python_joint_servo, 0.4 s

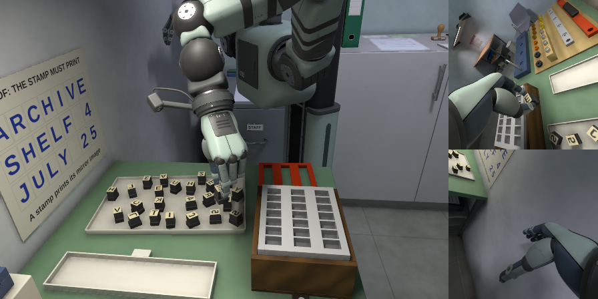R joints 170 41 89 142 80 -41 14, 282 -139 251, 0 0 -100, 100 0 0, 81, tips 13 -10 103, 18 89 104, 3 90 105, -11 90 102. L joints 160 39 10 103 81 -9 29, 408 503 131, 1 0 -100, 0 -100 0, 7, tips 13 -26 104, 13 -52 105, 5 -38 52, -9 -36 47. Torso joints 606. Base. Camera 547 906 425, -30 -83 -47, -93 37 -5
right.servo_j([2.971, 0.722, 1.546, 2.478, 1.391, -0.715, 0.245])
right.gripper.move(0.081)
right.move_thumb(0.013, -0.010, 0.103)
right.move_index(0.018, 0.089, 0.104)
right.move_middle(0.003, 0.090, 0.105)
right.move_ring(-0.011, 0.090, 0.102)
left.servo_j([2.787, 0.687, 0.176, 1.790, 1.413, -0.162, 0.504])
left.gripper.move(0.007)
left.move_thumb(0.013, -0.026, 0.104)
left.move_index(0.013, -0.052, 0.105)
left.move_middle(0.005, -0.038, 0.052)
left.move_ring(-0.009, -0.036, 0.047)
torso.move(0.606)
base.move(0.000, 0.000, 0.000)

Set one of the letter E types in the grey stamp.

right.servo_j([2.970, 0.722, 1.547, 2.481, 1.389, -0.715, 0.249])
left.servo_j([2.576, 0.475, -0.121, 1.461, 1.340, -0.580, 0.752])
left.gripper.move(0.000)
left.move_thumb(0.014, -0.037, 0.101)
left.move_index(0.015, -0.042, 0.102)
